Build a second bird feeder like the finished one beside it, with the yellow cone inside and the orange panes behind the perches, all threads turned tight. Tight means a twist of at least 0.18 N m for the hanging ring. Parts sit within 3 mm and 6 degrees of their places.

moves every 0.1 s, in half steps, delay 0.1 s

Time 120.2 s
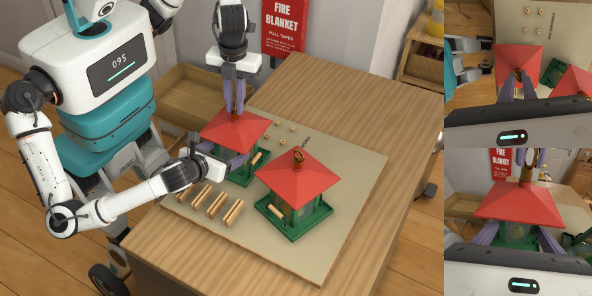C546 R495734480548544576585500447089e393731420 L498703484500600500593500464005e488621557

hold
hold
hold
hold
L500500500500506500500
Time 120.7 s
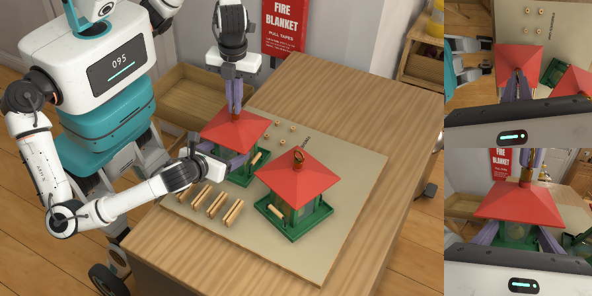C546 R495734480548544576585500447089e393731420 L498703484500600500593500464005e488621557

L500500500500532500500
L500500500500562500500
L500500500500586500500
L500500500500600500500
L500500500500606500500
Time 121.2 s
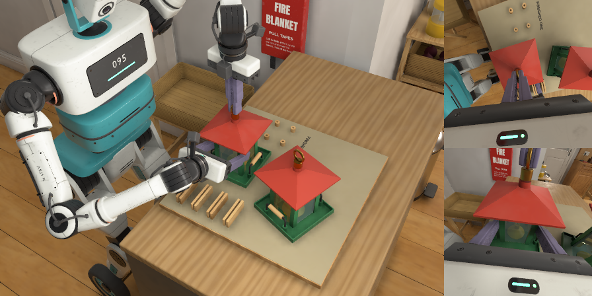C546 R495734480548544576585500447089e393731420 L498703484500600500563500423005e494626559

L500500500500606500500
L500500500500606500500e520524502
L500500500500608500500
L500500500500608500500
L500500500500606500500
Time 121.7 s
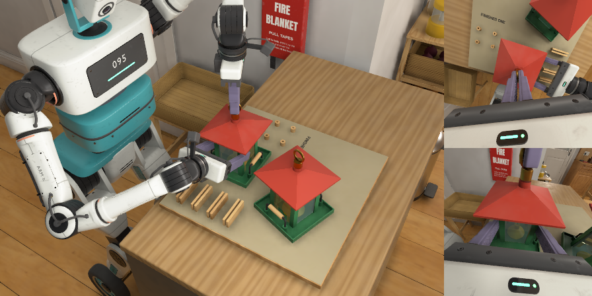C546 R495734480548544576585500447089e393731420 L498703484500600500478500402005e499631559

L500500500500606500500e516522500
L500500500500608500500
L500500500500608500500
L500500500500606500500
L500500500500606500500e512518499
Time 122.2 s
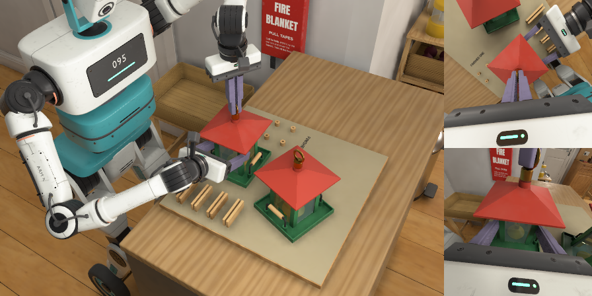C546 R495734480548544576585500447089e393731420 L498703484500600500406500467005e504638559

L500500500500608500500
L500500500500608500500
L500500500500608500500
L500500500500608500500e508518497
L500500500500606500500
